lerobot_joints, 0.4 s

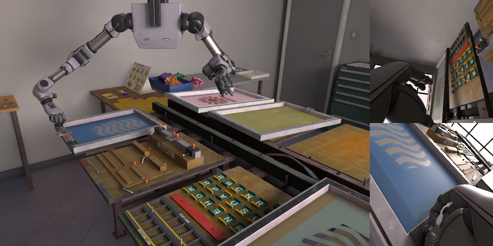R joints -5 53 65 97 -71 -98, 312 -565 37, 1 -1 -100, 44 90 0, 4, tips 15 33 108, 22 60 109, 5 44 74, -11 40 66, -27 37 60. L joints -24 35 132 -11 -51 4, 427 413 282, 42 53 -74, -90 36 -26, 96, tips 15 12 123, 26 -105 124, 5 -106 125, -16 -106 122, -40 -102 103. Torso joints 707. Base. Camera 1821 337 668, -93 -9 -36, -10 100 0
{"right_j1.pos": -5.5, "right_j2.pos": 52.8, "right_j3.pos": 65.1, "right_j4.pos": 96.8, "right_j5.pos": -70.5, "right_j6.pos": -98.5, "right_grip.pos": 4, "right_thumb_x.pos": 15.4, "right_thumb_y.pos": 33.1, "right_thumb_z.pos": 108.1, "right_index_x.pos": 22.1, "right_index_y.pos": 60.1, "right_index_z.pos": 109.2, "right_middle_x.pos": 5.0, "right_middle_y.pos": 43.8, "right_middle_z.pos": 74.3, "right_ring_x.pos": -11.3, "right_ring_y.pos": 40.1, "right_ring_z.pos": 66.2, "right_little_x.pos": -27.0, "right_little_y.pos": 37.4, "right_little_z.pos": 59.6, "left_j1.pos": -23.8, "left_j2.pos": 34.8, "left_j3.pos": 132.2, "left_j4.pos": -10.7, "left_j5.pos": -51.5, "left_j6.pos": 3.6, "left_grip.pos": 100, "left_thumb_x.pos": 15.0, "left_thumb_y.pos": 12.0, "left_thumb_z.pos": 123.1, "left_index_x.pos": 25.9, "left_index_y.pos": -105.4, "left_index_z.pos": 124.4, "left_middle_x.pos": 5.0, "left_middle_y.pos": -106.2, "left_middle_z.pos": 125.3, "left_ring_x.pos": -16.1, "left_ring_y.pos": -106.3, "left_ring_z.pos": 121.7, "left_little_x.pos": -39.7, "left_little_y.pos": -102.0, "left_little_z.pos": 103.2, "t1.pos": 706.7, "forward.pos": 0.0, "left.pos": 0.0, "turn_left.pos": 0.0}

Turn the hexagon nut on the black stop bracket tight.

{"right_j1.pos": 14.9, "right_j2.pos": 43.1, "right_j3.pos": 48.9, "right_j4.pos": 70.2, "right_j5.pos": -99.7, "right_j6.pos": -133.4, "right_grip.pos": 4, "right_thumb_x.pos": 15.5, "right_thumb_y.pos": 33.1, "right_thumb_z.pos": 108.1, "right_index_x.pos": 22.0, "right_index_y.pos": 60.2, "right_index_z.pos": 109.2, "right_middle_x.pos": 5.0, "right_middle_y.pos": 43.8, "right_middle_z.pos": 74.4, "right_ring_x.pos": -11.4, "right_ring_y.pos": 39.7, "right_ring_z.pos": 66.3, "right_little_x.pos": -27.2, "right_little_y.pos": 38.1, "right_little_z.pos": 59.1, "left_j1.pos": -24.0, "left_j2.pos": 34.8, "left_j3.pos": 132.2, "left_j4.pos": -10.6, "left_j5.pos": -51.4, "left_j6.pos": 3.7, "left_grip.pos": 100, "left_thumb_x.pos": 15.0, "left_thumb_y.pos": 12.0, "left_thumb_z.pos": 123.1, "left_index_x.pos": 25.9, "left_index_y.pos": -105.4, "left_index_z.pos": 124.4, "left_middle_x.pos": 5.0, "left_middle_y.pos": -106.2, "left_middle_z.pos": 125.3, "left_ring_x.pos": -16.1, "left_ring_y.pos": -106.3, "left_ring_z.pos": 121.7, "left_little_x.pos": -39.7, "left_little_y.pos": -102.0, "left_little_z.pos": 103.2, "t1.pos": 706.8, "forward.pos": 0.1, "left.pos": 0.1, "turn_left.pos": 0.0}
